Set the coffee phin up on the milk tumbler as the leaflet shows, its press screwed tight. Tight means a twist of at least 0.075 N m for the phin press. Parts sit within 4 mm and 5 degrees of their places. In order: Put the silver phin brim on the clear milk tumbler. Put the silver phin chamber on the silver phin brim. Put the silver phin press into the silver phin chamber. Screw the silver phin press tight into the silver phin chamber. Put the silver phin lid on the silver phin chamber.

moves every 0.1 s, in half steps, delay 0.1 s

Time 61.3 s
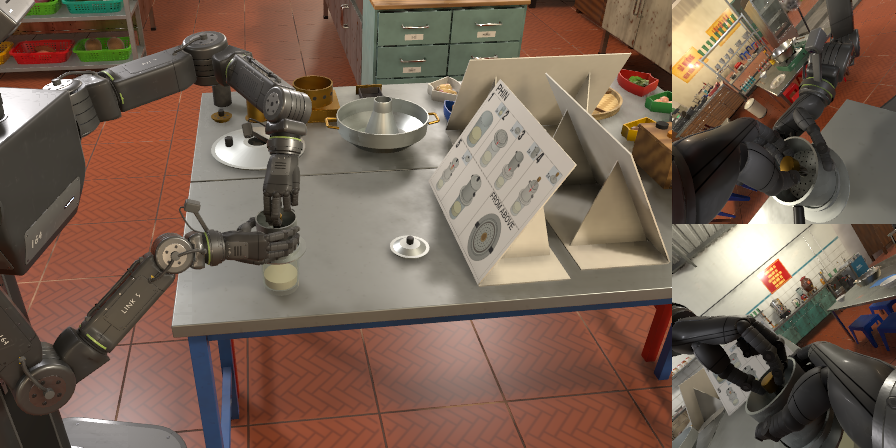C533 R476674515552512585585500448072t513496604i518581605m504581605r490581602l477578591e382703448 L476668516500600502520498598014t514475605i520447605m506447605r491464547l482465543e437621594

R498502498l500501500 L495502495498608502500t500484495e542430405
L497502495500590502500e528384391
L500500498500560500500e515398413
L502498500t501482494i499507498m500504499
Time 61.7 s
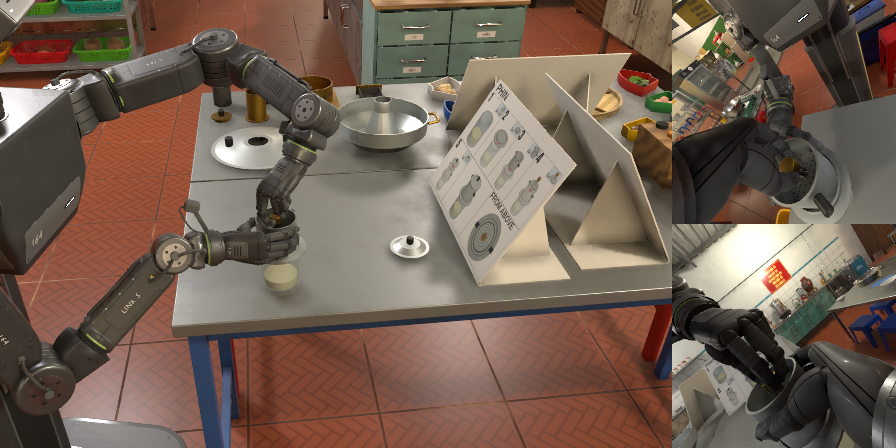C533 R476674515552512584585500448072t513496604i518581605m504581605r489581602l477579590e381703447 L475669515500600500575500566015t513476605i519449605m506449604r491464547l482465543e444613580

hold
hold
hold
Lm499506498
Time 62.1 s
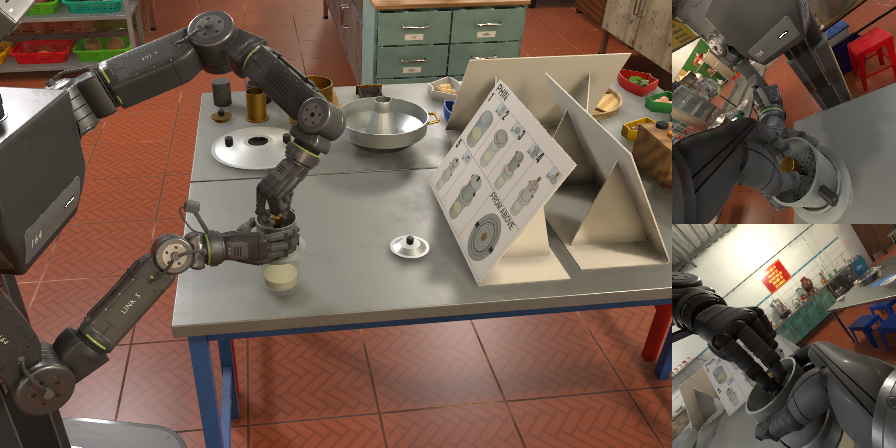C533 R476674515552512585585500448072t513496604i518581605m504581605r489581602l477579590e381703447 L476668515500600500583500556015t513475604i520448606m506448605r491464547l482465543e445605574

L498500500500496500500t500492498i499504499m500503499
L498500500500486500500t500501500i499500500m501500500
L498500500502450500500i500499500m501499500e485518546
L498500500502410500500t500502500i500498500m500498500e470534584
L498500500500380498500t500502500i500498500m500498500e454536607
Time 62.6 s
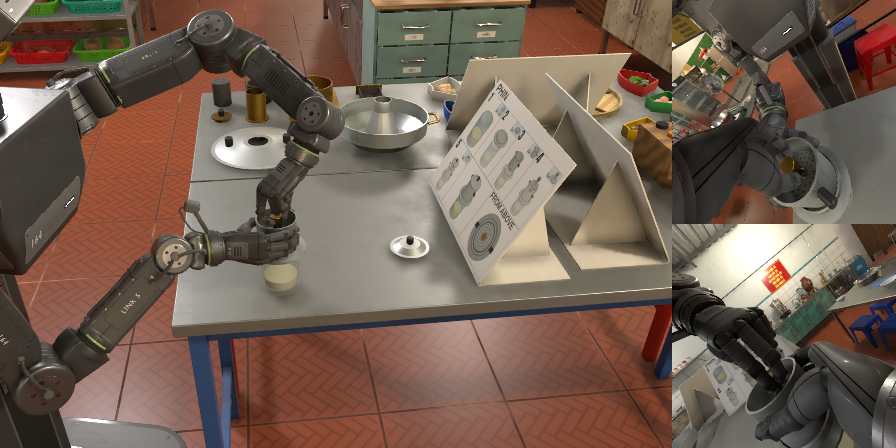C533 R476674515552512585585500448072t513496604i518581605m504581605r489581602l477579590e381703447 L476668515500600500577500564018t513477605i520447606m506447605r491464547l482465543e444605576

L498498500498366498500t500503500i500497500m500497500
L498496500498362498500t500503500i500495500m499495500r500500502l500502502e439490584
L496496497496362497500r500501503l500501504e443472560
L497494495496372497500m499498500r500502506
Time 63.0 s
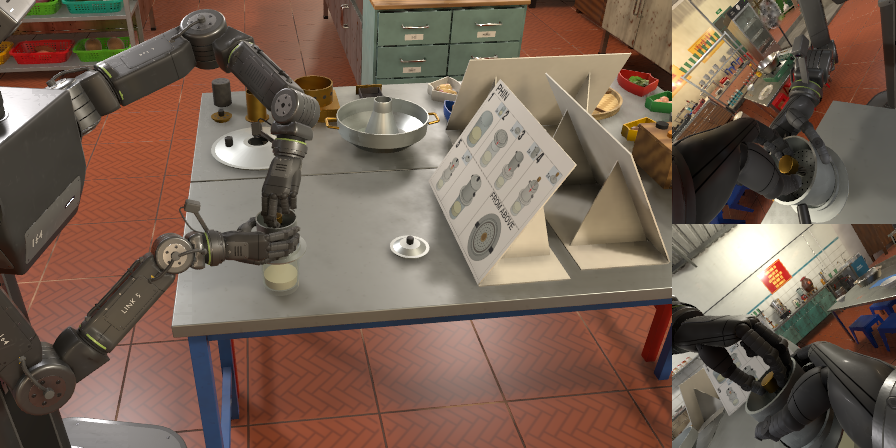C533 R476674515552512585585500448072t513496604i518581605m504581605r489581602l477579590e381703447 L476669516500600503517497599024t513480605i520443606m506443606r491464547l482466543e436608592

L497494495494382497500l501500502e463432505
L495494495496390497500r500500503l500500503e475434488
L495498495498392500500r500500502e494470489
L497498495498390498500r500500502e513512494
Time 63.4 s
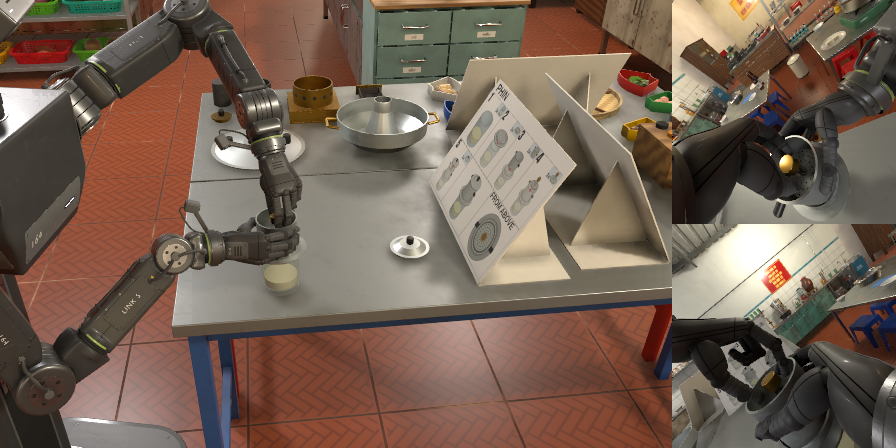C533 R476674515552512585585500448072t513497604i518582605m504581605r489581602l477579590e382703447 L476669516500600502448498586027t513481605i520440606m505441605r491466553l482467547e429599595

L501496496499382496500l501500501e531526480
L503494496499372496500l501500501
L503494496499364496500e549478416
Rr501497500l499499500 L501496496501362496500e544442379
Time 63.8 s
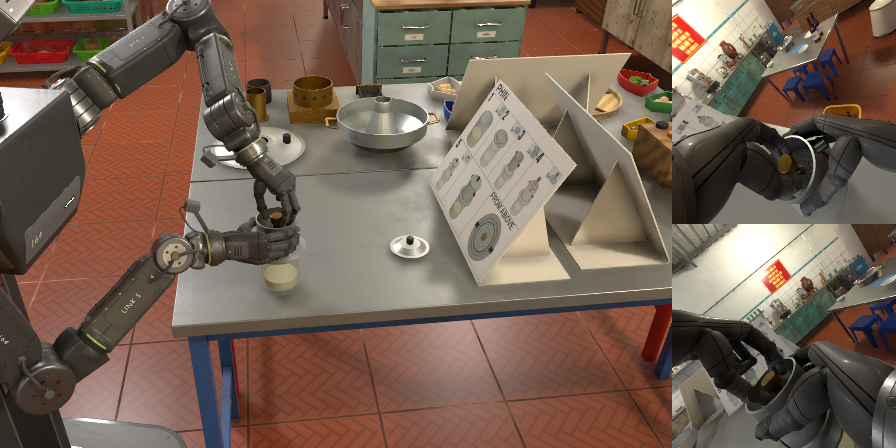C533 R476674515552512585585500448072t513497604i518582605m504581605r489581602l477579590e382703447 L476669516498600501407498536027t513481605i520440606m505441605r491466555l482467549e432600592

L498498498503362496500e529410345
L498498498505362497500e508396321
L498498500505360497500e489404310
L498496500504358499500e485434326
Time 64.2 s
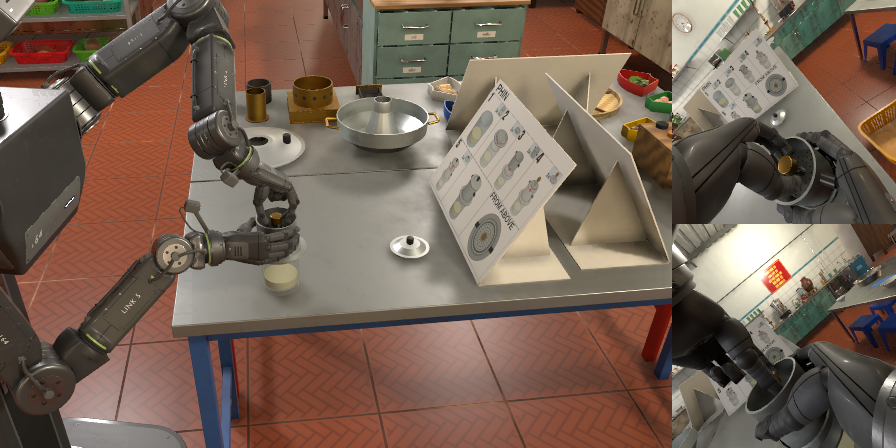C533 R476674515552512585585500448072t513496604i518582605m504581605r490581602l477578590e382703447 L476669515499600499408498460027t513481605i520440606m505441605r491466555l482467549e438588571

L498494500502358498500e496474360
L498494500502364498500e499496383
L496498497502402500500m500499500e500504417
L497498495502444500500
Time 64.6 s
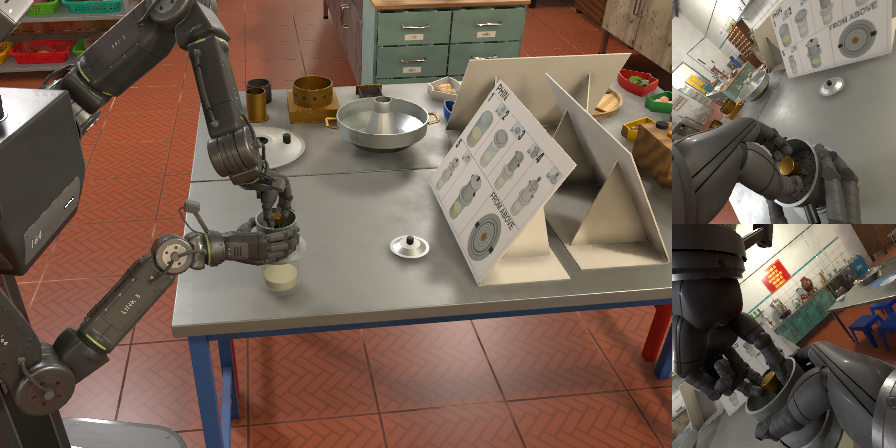C533 R476674515552512585585500448072t513496604i518582605m504581605r490581602l476578590e382703448 L476669516500600500465500406027t513481605i520440606m505441605r491466555l482467549e437580546

hold
hold
hold
hold
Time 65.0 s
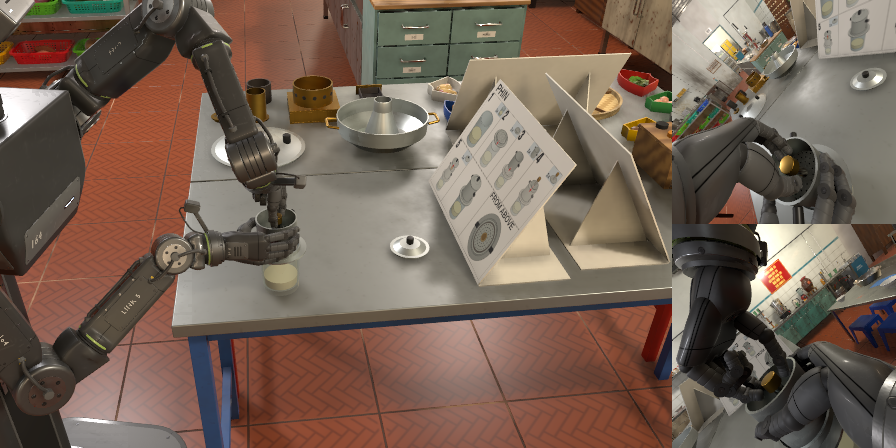C533 R476674515552512585585500448072t513497604i518582605m504581605r490581602l476578590e382703447 L476668515500600501489501401027t513481605i520440606m505441605r491466555l482467549e436581540

hold
hold
L498500502
hold
L498500502
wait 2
Lt500494500i500507500m500505500
hold
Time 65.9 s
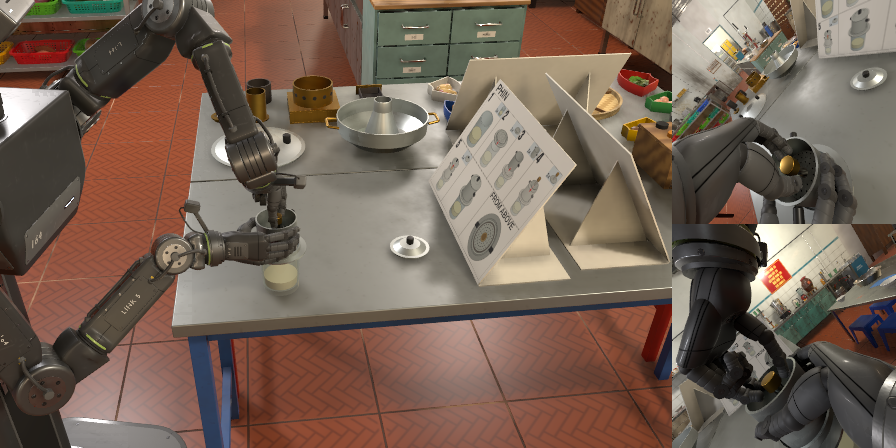C533 R476674515552512585585500448072t513497604i518582605m504581605r490581602l476578590e382703447 L476669515500600501489501401027t513481605i520440606m505441605r491466555l482467549e436581540

Li500507500m500505500
Lt499500500i500508499m500505500
Li500503499m500505500
Rt498521501r499496501l501500500 Lm500506500
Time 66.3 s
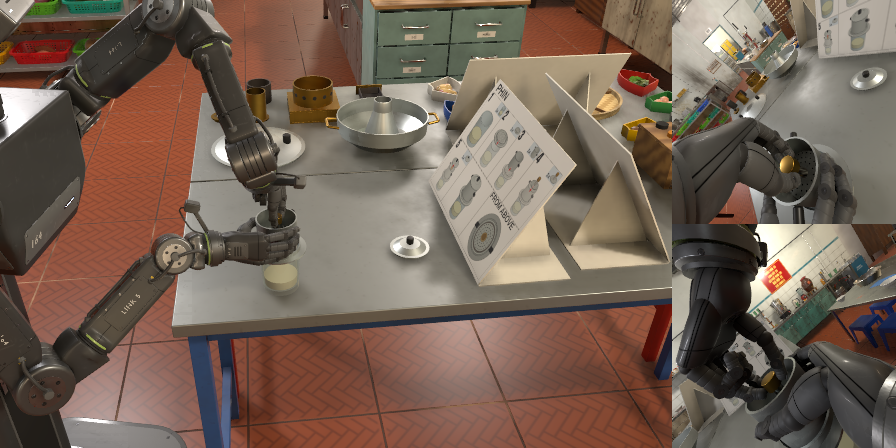C533 R476674515552512585585500448072t513497604i518582605m504581605r490581602l476578590e382703447 L476669515500600501489501401018t513477605i520447606m505446606r491466555l482467549e436581540

Lt501494499i499504499m500501499
Lt501487497i499508498m500503498r500500499l500500499
Lt502482495i498510497m500506496r500500497l500500498
Lt501487496i499509497m500505497
L498498500500520500500l501500498
